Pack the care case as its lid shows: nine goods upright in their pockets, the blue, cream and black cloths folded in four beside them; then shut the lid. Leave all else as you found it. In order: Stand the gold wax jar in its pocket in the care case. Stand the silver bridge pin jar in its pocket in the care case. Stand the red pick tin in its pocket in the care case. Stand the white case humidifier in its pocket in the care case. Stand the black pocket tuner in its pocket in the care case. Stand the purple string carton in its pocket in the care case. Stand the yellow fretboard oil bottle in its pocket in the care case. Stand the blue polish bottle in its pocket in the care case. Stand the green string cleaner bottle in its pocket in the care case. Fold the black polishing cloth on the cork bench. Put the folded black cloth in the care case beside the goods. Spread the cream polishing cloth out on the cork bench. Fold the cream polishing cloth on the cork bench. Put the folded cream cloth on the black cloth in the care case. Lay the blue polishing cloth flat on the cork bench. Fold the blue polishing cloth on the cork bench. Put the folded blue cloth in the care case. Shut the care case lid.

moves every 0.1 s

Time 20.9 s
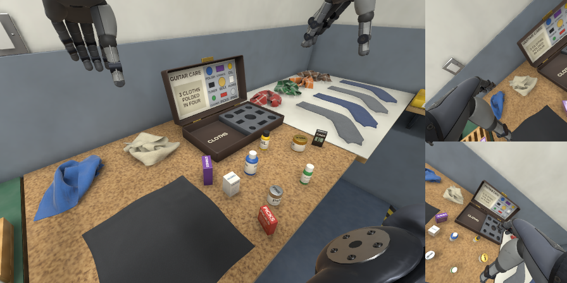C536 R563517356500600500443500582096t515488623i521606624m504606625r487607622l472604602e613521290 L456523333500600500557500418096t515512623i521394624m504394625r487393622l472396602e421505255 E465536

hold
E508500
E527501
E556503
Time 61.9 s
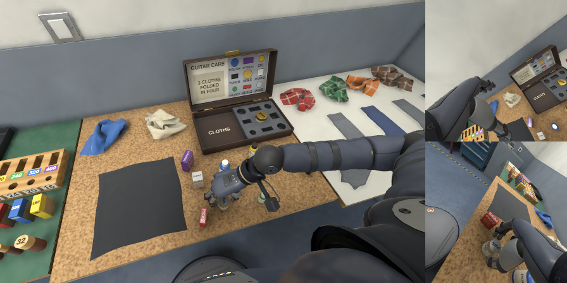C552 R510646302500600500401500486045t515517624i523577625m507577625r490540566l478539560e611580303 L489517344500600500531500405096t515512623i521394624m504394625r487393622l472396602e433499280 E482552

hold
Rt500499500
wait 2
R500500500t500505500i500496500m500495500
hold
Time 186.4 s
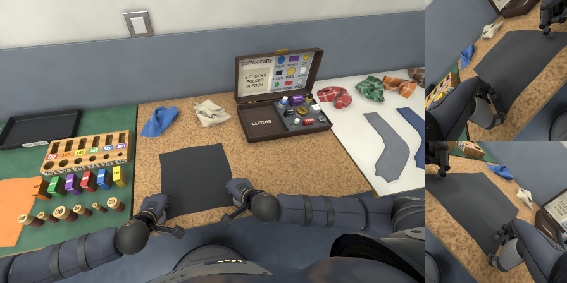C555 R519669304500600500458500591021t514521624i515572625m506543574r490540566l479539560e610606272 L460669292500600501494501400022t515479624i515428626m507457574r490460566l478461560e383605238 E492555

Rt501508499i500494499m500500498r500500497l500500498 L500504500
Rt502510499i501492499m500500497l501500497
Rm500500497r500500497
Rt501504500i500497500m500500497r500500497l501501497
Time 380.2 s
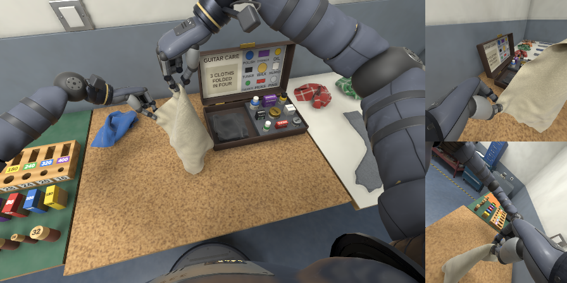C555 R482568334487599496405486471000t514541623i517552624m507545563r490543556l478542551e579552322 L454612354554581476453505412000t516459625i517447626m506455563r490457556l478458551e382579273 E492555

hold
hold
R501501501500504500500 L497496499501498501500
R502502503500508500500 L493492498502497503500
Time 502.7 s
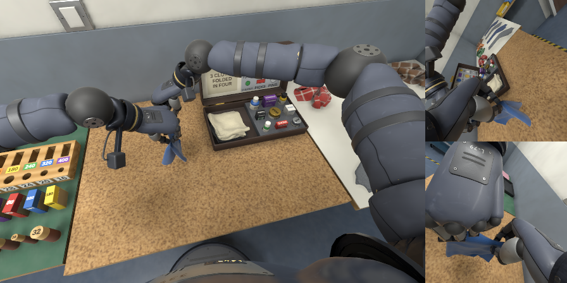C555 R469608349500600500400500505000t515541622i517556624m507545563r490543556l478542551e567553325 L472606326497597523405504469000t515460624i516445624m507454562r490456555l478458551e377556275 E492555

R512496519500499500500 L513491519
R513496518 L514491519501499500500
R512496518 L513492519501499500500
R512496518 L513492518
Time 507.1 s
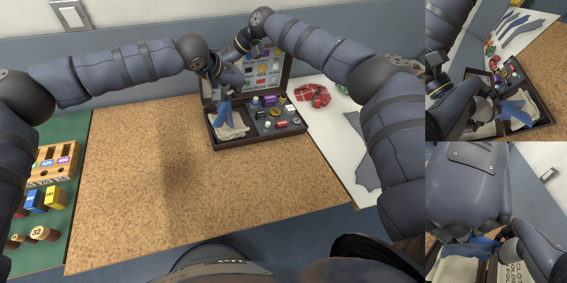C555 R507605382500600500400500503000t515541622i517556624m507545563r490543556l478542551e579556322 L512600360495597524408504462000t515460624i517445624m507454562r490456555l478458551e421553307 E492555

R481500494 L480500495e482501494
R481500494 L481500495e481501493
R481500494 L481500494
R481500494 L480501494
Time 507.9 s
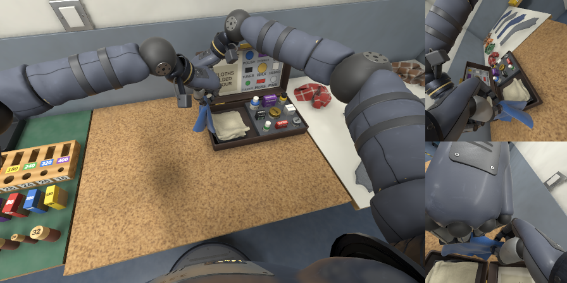C555 R491605377501600500400500503000t515541622i517556624m507545563r490543556l478542551e571556324 L495600355495597524408504462000t515460624i517445624m507454562r490456555l478458551e405553300 E492555

R483506496 L483506495
R485511496 L485511496
R487514497e489504502 L486515497
R488515497e491503501 L488515497
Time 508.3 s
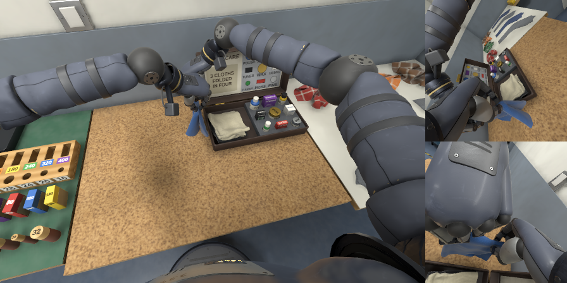C555 R484610376500600500400500503000t515541622i517556624m507545563r490543556l478542551e566558324 L489605353495597523408504462000t515460624i517445624m507454562r490456555l478458551e399556296 E492555

R494516499500500501500 L494516499500500501500
R499517499500500502500 L501518500
R504518501500500503500 L506518501499500502500e507505504
R507518502 L508518502499500503500e510503506
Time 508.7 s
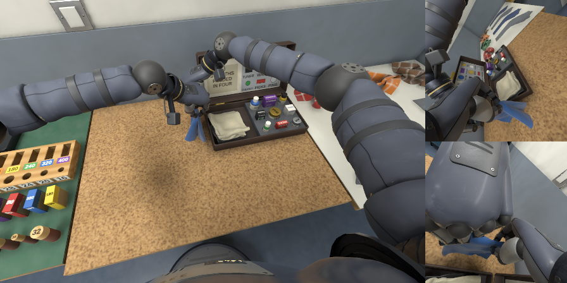C555 R484616376498600500400498503000t515541622i517556624m507545563r490543556l478542551e566562324 L489611353493597523408502462000t515460624i517445624m507454562r490456555l478458551e400559296 E492555

R511513503499500502500 L512514503e512503507
R514509502499500502500 L515510503500500502500
R516505503 L517507503
R517504503500500501500 L519505504500500501500
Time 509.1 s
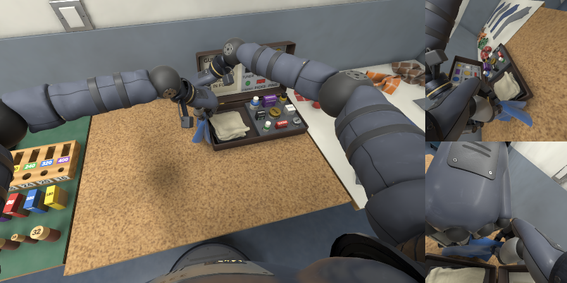C555 R490621377496600499400496503000t515541622i517556624m507545563r490543556l478542551e569565323 L496616355490597522407499462000t515460624i517445624m507454562r490456555l478458551e406560300 E492555

R518504504500500502500 L520504504500499501500
R518504504 L520504505500499502500
R517504504499500501500 L519505504
R517504504499500501500 L519506504500500501500
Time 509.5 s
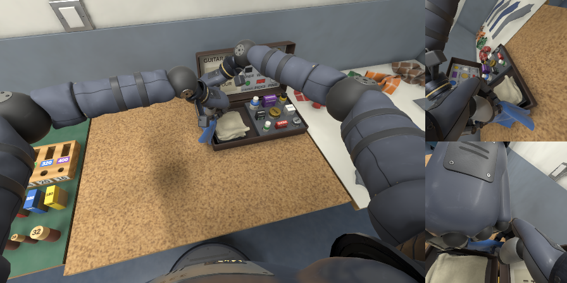C555 R497623379493600498400493503000t515541622i517556624m507545563r490543556l478542551e573567322 L504618357488597522408497461000t515460624i517445624m507454562r490456555l478458551e414562304 E492555

R516505503 L518506504
R517505504500500501500 L518507504500500501500
R517506504 L519507504
R517506503500500501500 L519507504500501501500
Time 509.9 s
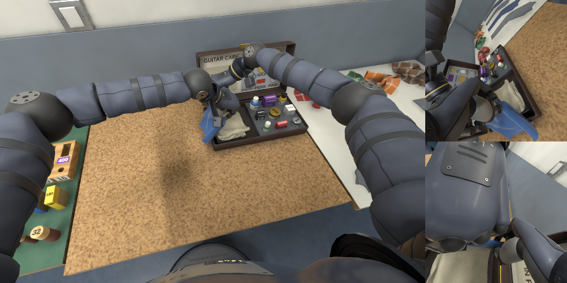C555 R504625380492600498400492503000t515541622i517556624m507545563r490543556l478542551e577569320 L512621359487597522408496461000t515460624i517445624m507454562r490456555l478458551e423563306 E492555

R517506503e507501498 L519507504500501501500e521500506
R517506504499500501500e505502498 L518507504500500501500
R516506504e504502498 L518507504
R516506503500500501500 L518508504500500501500
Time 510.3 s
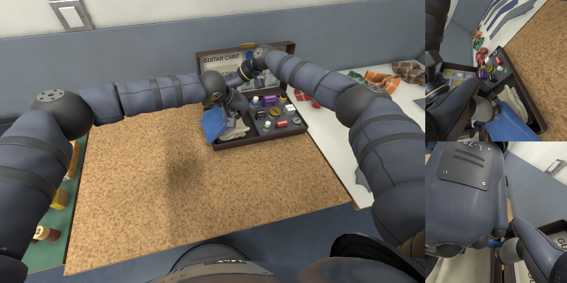C555 R511628382491600498400491503000t515541622i517556624m507545563r490543556l478542551e579570319 L519625360485597521408494462000t515460624i517445624m507454562r490456555l478458551e432564308 E492555

R516507503 L518509504
R517508504 L517509503
R516508504 L517510503e519512499
R515507503 L517510504e519516497
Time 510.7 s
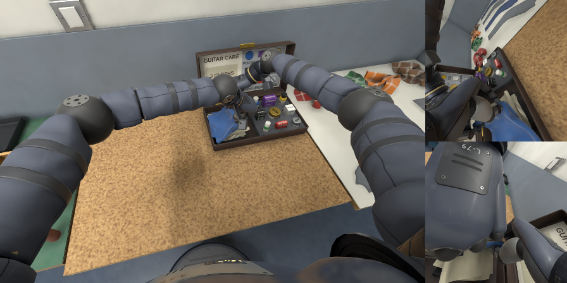C555 R518631383490599498401490503000t515541622i517556624m507545563r490543556l478542551e581572318 L527629362485597521408494462000t515460624i517445624m507454562r490456555l478458551e440567308 E492555

R515507503 L517510504e520514497
R516508503 L517510504
R516508504 L517510503
R515507504 L516509503
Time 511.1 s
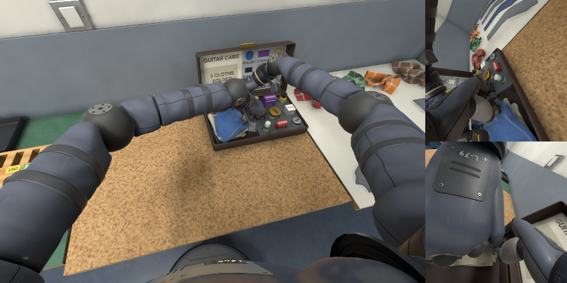C555 R525634385490599498401490503000t515541622i517556624m507545563r490543556l478542551e582573317 L534633364485597521408494462000t515460624i517445624m507454562r490456555l478458551e449572307 E492555

R512505502 L513507503
R508504501 L510506502
R505502501 L505503501
hold
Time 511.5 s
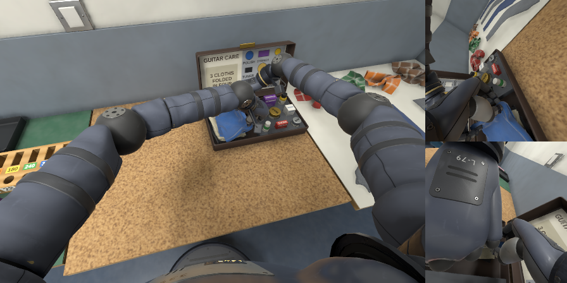C555 R528636386490599498401490503000t515541622i517556624m507545563r490543556l478542551e582574317 L538635364485597521408494462000t515460624i517445624m507454562r490456555l478458551e455573306 E492555

hold
hold
hold
R501500501 L500500501
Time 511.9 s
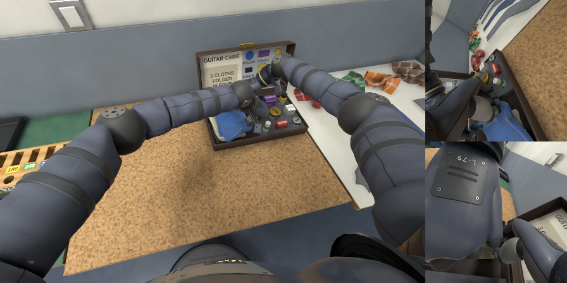C555 R528636386490600498401490503000t515541622i517556624m507545563r490543556l478542551e582574317 L538635365485596521408494462000t515460624i517445624m507454562r490456555l478458551e455573306 E492555

R502500503 L501501503
R504500505500500499500 L502502504
R505501506500500498500 L502503505
R506501506501500498500 L502503505
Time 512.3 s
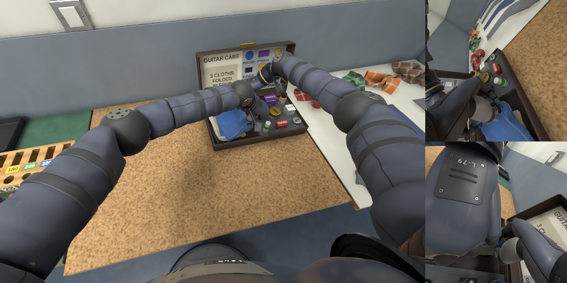C555 R530636388492600498400492503000t515541622i517556624m507545563r490543556l478542551e580574318 L538636366485597521408494462000t515460624i517445624m507454562r490456555l478458551e457574305 E492555

R506502506501500498500 L501503505
R504504505 L501505504
R502506504 L501507503
R501506502 L501507502
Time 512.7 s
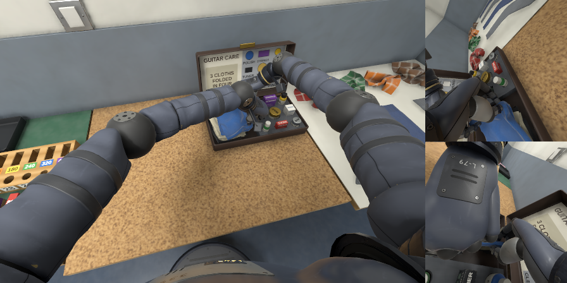C555 R532638390493600499400493503000t515541622i517556624m507545563r490543556l478542551e576574319 L539639368485597521408494462000t515460624i517445624m507454562r490456555l478458551e460575305 E492555

R501505501 L500505501
L500502500
R500501500
hold
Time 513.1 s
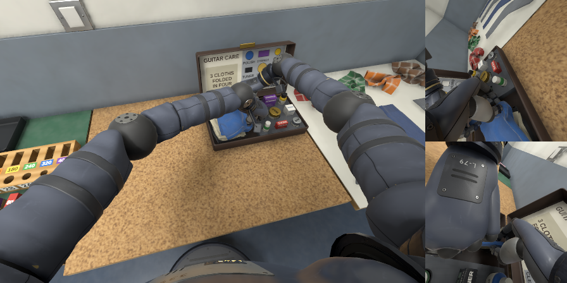C555 R532639390493600499400493503000t515541622i517556624m507545563r490543556l478542551e575574319 L539640368485597521408494462000t515460624i517445624m507454562r490456555l478458551e461575304 E492555

hold
Rt503525488i504475487 Lm500501501r500500501
Rt502518493i502481492 L500500500t501491497i501509497m500501503r500501502l501500501
Rt502515494i502484494 Lt500500499i500501499m500500504r500502506l502503503
Rt502511496i502488496m500500502r500499502l500499501 Lt500506501i499495501m500501509r500502506l501502507
Rt501501500i501497499m500497504r500497504l501499504 Lt500507501i499493501m500501505r500502508l500501504
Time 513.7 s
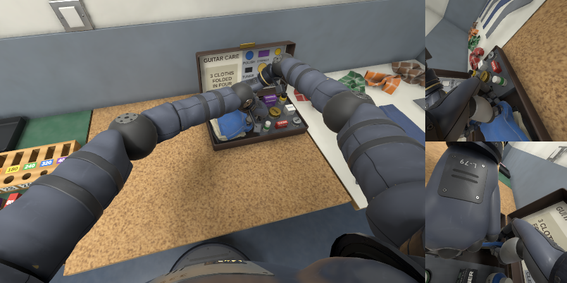C555 R532639390493600499400493503000t515541623i516556624m507545563r490543556l478542551e575574319 L539640368485596521408494462000t515462623i516444624m507456567r490458560l479461554e461576304 E492555

Rt500493501i499504501m500499509r500499506l501498507 Lt500507501m500500503l500500503
Rt500492501i499505501m500499506r500499508l500499504 Lt500503500m499500502r500501503l500500502
Rt500491501i499506501 Lr500500501
Rm500500502r500499503l500500502 Lt500503500i500497500m500500502l500500502
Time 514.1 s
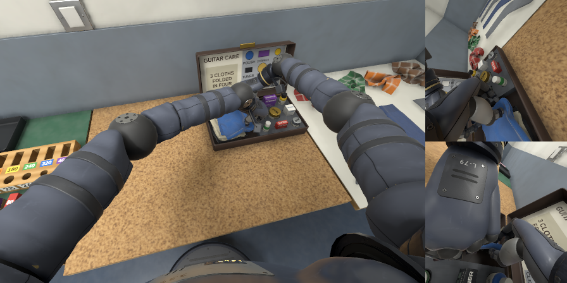C555 R532639390493600499400493503004t515533624i516561625m507543571r490541565l478540557e575574319 L539640368485597521408494462006t515468624i515438625m506456572r490460566l478461558e461576304 E492555

Rt500496500i499503500r500500501 Lm500500502
Rt500498500m499500502r500500501 Lm500500502
Rm499500502
Rt500497500i500503500l500499501 Lt500503500i499497500
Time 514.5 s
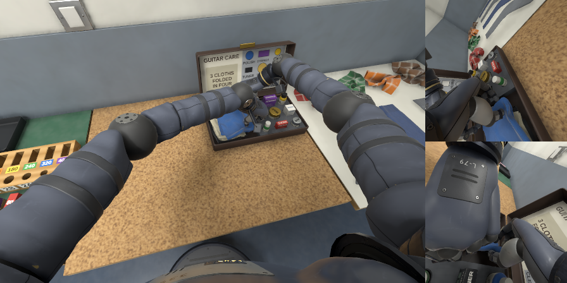C555 R532639390493600499400493503009t515529624i515564625m506543573r490540566l478540559e575574319 L539640368485597521408494462010t515471624i516436625m506456574r490460566l478461559e461576304 E492555

Ri500504500 Lt500503500
Ri500503500
hold
Rt500498500i499503500l501500500 Lt500503500i500497500
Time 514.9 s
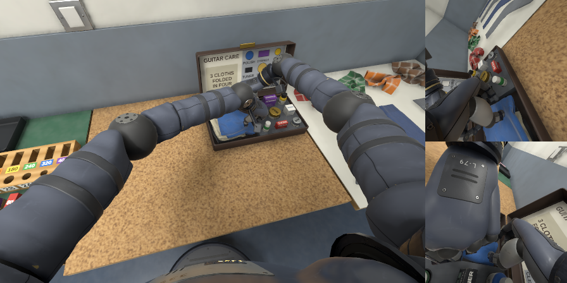C555 R532639390493600499400493503013t515527624i515567625m506543574r490540566l478539560e575574319 L539640368485596521408494462014t515473624i515434625m506456574r490460566l478461559e461576304 E492555

hold
Rt500498500i500502500 Lt500502500
hold
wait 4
R500495500 L500496500
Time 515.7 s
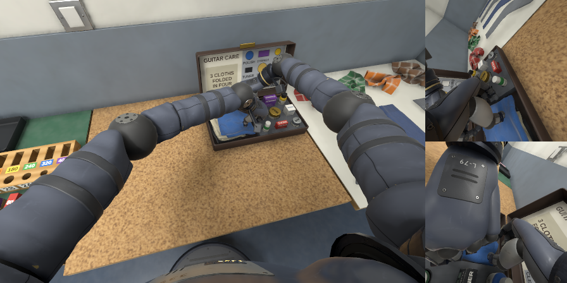C555 R532639390493600499400493503016t515525624i515569625m506543574r490540566l479539559e575574319 L539640368485597521408494462017t515476624i515431625m506456574r490460566l478461559e461576304 E492555

R501490500t501499500i500501500 L500491500t500501500i500499500
R502484500 L501484500
R502480499t500499500 L501480499
R502478499500501499500e513488500 L500479496500500499500
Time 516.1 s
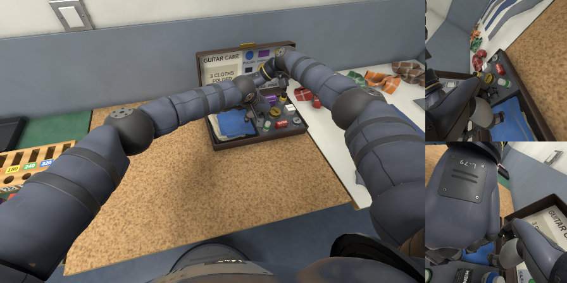C555 R533632390493600499400494503018t515524624i515570625m506543574r490540566l479539559e578572319 L539633368485597521408494462018t515476624i515430625m506456574r490460566l478461559e460573305 E492555

R502479499500502499500e514486499 L498479495500500498500
R502479499500502499500 L497479493500500497500
R502479498500503499500 L496479493501500497500e482489505
R502478499500503499500 L497479493501500497500
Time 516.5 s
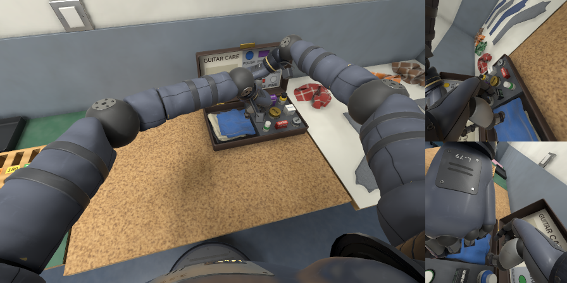C555 R534623389495600499400495507018t515524624i515570625m506543574r490540566l479539559e584567318 L538624366489597523408498462018t515476624i515430625m506456574r490460566l478461559e453569307 E492555

R502480499500503499500 L497480493500500498500
R501483499500502499500 L497484495500500498500
R501488499500501499500 L498488496
L499494498
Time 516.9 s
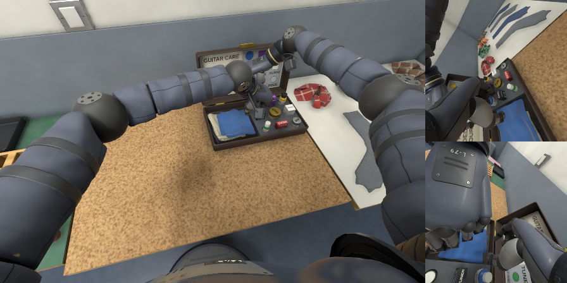C555 R535617389497600499400497509018t515524624i515570625m506543574r490540566l479539559e588563318 L537618363491597523408501462018t515476624i515430625m506456574r490460566l478461559e448566308 E492555

R500498500
L500500500
hold
R500499500500501500500 L499499499
R500494501500504500500 L494498495500500499500
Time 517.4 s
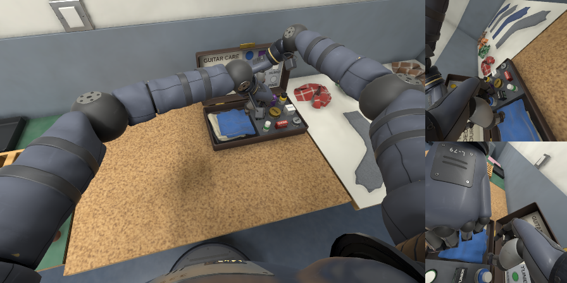C555 R535617389497600499400497509018t515524624i515570625m506543574r490540566l479539559e588563318 L537617363491597523408500462018t515476624i515430625m506456574r490460566l478461559e448566308 E492555

R502487502500507499500t500501500i500499500 L487496490
R503479503500512499500 L478494483500500499500
R503473504500515499500 L472491478500500499500
R503470504500517499500e515480495 L469490476500500498500e459495496
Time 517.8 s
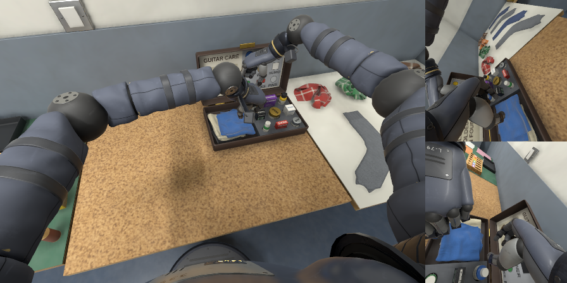C555 R536609391498600500403498525017t515524624i516569625m506543574r490540566l479539559e592559316 L529615357493597523408502462018t515476624i515430625m506456574r490460566l478461559e436566308 E492555

R504470504500517499500 L470490476
R505470505500517499500t500504499i500495499r500500499l500500499 L470491476500501499500
R504472506500516498500t500501500i499499500r500499500l500501500 L470492476500501499500
R503476508500516499500t500503499i500496499r500500499 L468494479500500499500
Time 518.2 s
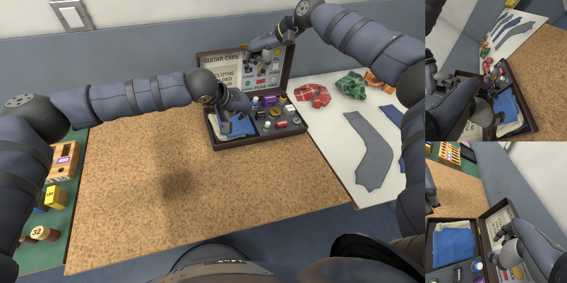C555 R538597393500600500412500548013t515527624i515567625m506543574r490540566l479539559e597551314 L516611347495597524407505463018t515476624i515430625m506456574r490460566l478461559e419564305 E492555

R501480511500516500500t500499501i500501501r499500500l500500501 L465497483
R500485513501516500500t500502500i500497499l500499500 L463500485499500499500
R499487515501516500500t500499501i500501500 L463501486
R499488516500516500500 L462501487e465496480
